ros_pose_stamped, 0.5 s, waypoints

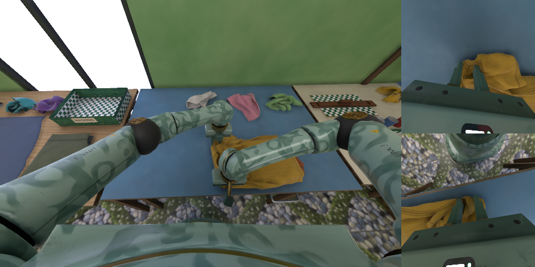R 284 -97 803, -2 0 -100, -4 100 0, 25. L 492 -76 804, 0 1 -100, 5 -100 -1, 25. Base. Head 0 54. Camera 137 0 1369, 58 0 -81, 0 -100 0
right_pose: {position: {x: 0.2842, y: -0.0970, z: 0.8031}, orientation: {x: 0.019, y: -1.000, z: -0.001, w: 0.008}}
right_gripper: {position: 0.0254}
left_pose: {position: {x: 0.4918, y: -0.0763, z: 0.8038}, orientation: {x: -1.000, y: -0.024, z: 0.001, w: 0.003}}
left_gripper: {position: 0.0248}
base: {forward: 0.0000, left: 0.0000, turn_left: 0.000}
head: {pan: 0.001, tilt: 0.949}

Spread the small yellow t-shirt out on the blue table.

right_pose: {position: {x: 0.2837, y: -0.0976, z: 0.7955}, orientation: {x: 0.019, y: -1.000, z: -0.001, w: 0.009}}
left_pose: {position: {x: 0.4912, y: -0.0764, z: 0.8017}, orientation: {x: -1.000, y: -0.024, z: 0.001, w: 0.003}}
base: {forward: 0.0000, left: 0.0001, turn_left: 0.000}
